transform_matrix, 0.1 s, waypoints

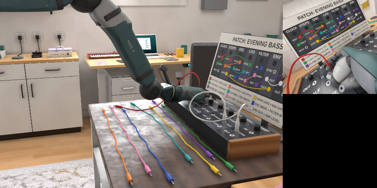R 808 -162 881, 85 38 -37, 41 -91 0, 0, tips 20 37 106, 19 55 108, 7 45 63. Camera -10 -821 1188, 61 75 -28, 77 -63 -1
matrix: 0.339 0.408 0.848 0.808 0.151 -0.913 0.379 -0.162 0.929 -0.001 -0.371 0.881; gripper: 0.000; thumb: 0.020 0.037 0.106; index: 0.019 0.055 0.108; middle: 0.007 0.045 0.063

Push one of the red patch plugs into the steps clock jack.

matrix: 0.346 0.409 0.844 0.806 0.147 -0.913 0.381 -0.163 0.927 -0.008 -0.376 0.880; gripper: 0.001; thumb: 0.019 0.039 0.104; index: 0.019 0.053 0.107; middle: 0.007 0.046 0.062
